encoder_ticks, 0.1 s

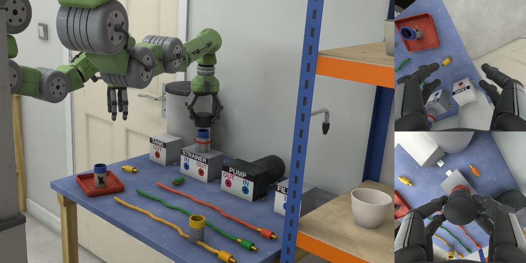R joints -19 52 28 16 140 118 -161, 665 -1 206, 0 0 -100, 77 -64 0, 43, tips 18 -29 146, 18 30 146, -18 29 146, -18 -28 146. L joints 7 -11 72 57 106 163 -21, 499 251 200, 0 0 -100, 50 86 0, 80, tips 19 48 147, 18 -48 147, -18 -48 146, -18 48 146. Torso joints 830. Base. Camera -541 -1066 667, 71 64 -30, 68 -73 4
1836,2644,2364,2234,3639,3395,212,43,18,-29,146,18,30,146,-18,29,146,-18,-28,146,2131,1922,2868,2698,3257,3908,1805,80,19,48,147,18,-48,147,-18,-48,146,-18,48,146,830,0,0,2048

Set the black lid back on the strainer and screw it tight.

1837,2639,2372,2234,3637,3400,208,28,17,-9,140,23,1,137,-14,-1,134,-13,0,136,2128,1922,2867,2698,3256,3908,1807,80,19,48,147,18,-48,147,-18,-48,147,-18,49,147,830,0,0,2048
